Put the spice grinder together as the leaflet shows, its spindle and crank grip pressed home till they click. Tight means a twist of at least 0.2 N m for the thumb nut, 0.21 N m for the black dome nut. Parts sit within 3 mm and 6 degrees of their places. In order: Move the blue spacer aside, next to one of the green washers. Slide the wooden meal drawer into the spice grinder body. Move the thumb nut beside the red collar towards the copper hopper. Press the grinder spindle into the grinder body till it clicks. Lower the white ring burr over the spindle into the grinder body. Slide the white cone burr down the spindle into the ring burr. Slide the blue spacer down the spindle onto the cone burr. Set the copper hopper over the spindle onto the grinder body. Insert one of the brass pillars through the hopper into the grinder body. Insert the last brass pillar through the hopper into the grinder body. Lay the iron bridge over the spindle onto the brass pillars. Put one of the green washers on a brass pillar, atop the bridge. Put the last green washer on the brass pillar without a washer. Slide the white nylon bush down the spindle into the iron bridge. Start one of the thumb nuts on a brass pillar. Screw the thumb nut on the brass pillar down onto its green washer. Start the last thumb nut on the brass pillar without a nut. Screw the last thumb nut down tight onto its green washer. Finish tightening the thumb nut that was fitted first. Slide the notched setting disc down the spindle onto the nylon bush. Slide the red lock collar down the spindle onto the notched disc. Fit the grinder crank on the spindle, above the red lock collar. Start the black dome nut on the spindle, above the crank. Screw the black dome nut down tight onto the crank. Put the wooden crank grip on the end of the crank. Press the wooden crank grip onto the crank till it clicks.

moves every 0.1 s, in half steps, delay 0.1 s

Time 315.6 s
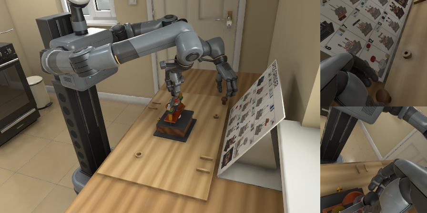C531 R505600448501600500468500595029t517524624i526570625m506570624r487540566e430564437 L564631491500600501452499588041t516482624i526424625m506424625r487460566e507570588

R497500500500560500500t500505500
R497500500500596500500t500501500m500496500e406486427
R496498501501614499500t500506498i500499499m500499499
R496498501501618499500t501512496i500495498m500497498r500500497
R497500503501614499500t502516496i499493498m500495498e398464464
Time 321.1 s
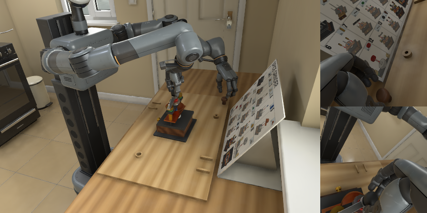C531 R505600448501600501467500594029t516524623i526569625m506570625r487540567e431564437 L565631491500600501452499588041t516482624i526424625m506424625r487460566e507570588

R497502500499502501500t500502500i500498500m500497500e500492500
R499500501499508501500t500505500i500495500m500495500
R499498499499520501500t500501500i500499500m500499500
R497500497500556500500t501507498i500497499m500497498r500500499
R496500499500594500500t502515496i500494498m500494497r500500497e410490428
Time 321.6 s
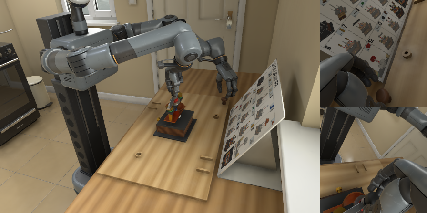C531 R505601448500600500479501598024t516526624i525567625m506567625r487540567e425563432 L565631491500600501452499588041t516482624i526424625m506424625r487460566e507570588

R494500500500614500500t502522493i499490497m500491496
R496498501501618499500t503522493i499489497m500490497r500500497e388468446
R497498503501612499500t503520493m500490496r500500497
R497500503501606499500t503519494r500500497
R499500501500600497500t503517494i499490497m500490496r500500497e435448498
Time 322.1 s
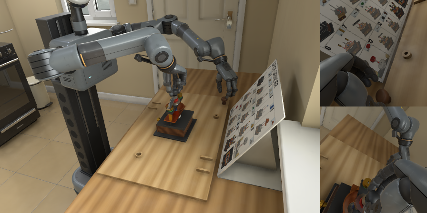C531 R504601448499600499572501570019t516531623i525566624m506566624r487540562e399555420 L564631491500600501452499588041t516482624i526424625m506424625r487460566e507570588

R499498501500594497500t503516495i499491497m500491497r500500497
R499500501501590499500t503514496i499492498m500492498e473452513
R500500503500590500500t502513496r500501498
R499500501499590499500t502512496m500492497
R501500501499596499500t502511497i499492498m500493497r500501499
